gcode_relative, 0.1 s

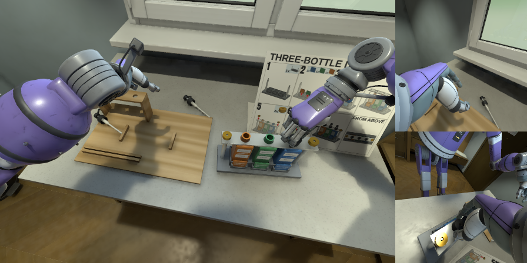R 436 -250 160, 0 0 -100, -47 88 0, 27, tips 15 25 125, 24 67 126, 6 68 125, -10 40 66. L 540 156 244, 44 -45 -78, -71 -70 0, 26, tips 15 -18 125, 15 -75 125, 6 -43 74, -10 -40 66. Base. Head 3 54. Camera 148 4 573, 58 3 -81, 5 -100 0

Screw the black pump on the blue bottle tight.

T1 G91 G1 X0.0 Y0.0 Z0.0 A0.0 B0.0 C0.0 S12.3
T1 M100 (thumb) -0.2 3.1 -0.8
T1 M100 (middle) 0.0 1.0 -0.3
T2 G91 G1 X0.0 Y0.0 Z0.0 A0.0 B0.0 C0.0 S26.6
